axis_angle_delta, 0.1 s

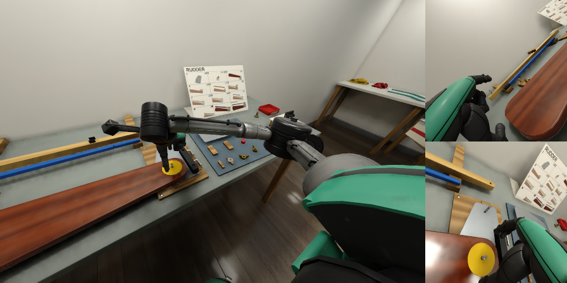R 486 -133 96, -1 -1 -100, 86 -50 0, 85, tips 15 -3 124, 24 96 126, 6 96 125, -10 40 66, -21 39 60. L 425 552 122, 50 -26 -83, -72 40 -56, 55, tips 16 -15 108, 24 -127 113, 6 -43 74, -10 -40 66, -21 -39 60. Base. Head -33 32. Camera 132 -48 443, 63 -46 -62, -54 -84 7

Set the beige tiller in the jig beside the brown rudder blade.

right position: 0.0 0.0 0.3; rotation: -0.63 0.71 0.31 0.1; gripper: 8.4; thumb: 0.0 0.0 0.0; index: 0.0 0.0 0.0; middle: 0.0 0.0 0.0; ring: 0.0 0.0 0.0; little: 0.0 0.0 0.0
left position: 0.0 0.0 0.0; gripper: 5.5; thumb: 0.1 0.0 0.0; index: 0.0 0.0 0.0; middle: 0.0 0.0 0.0; ring: 0.0 0.0 0.0; little: 0.0 0.0 0.1
base: 0.0 0.0 0.0
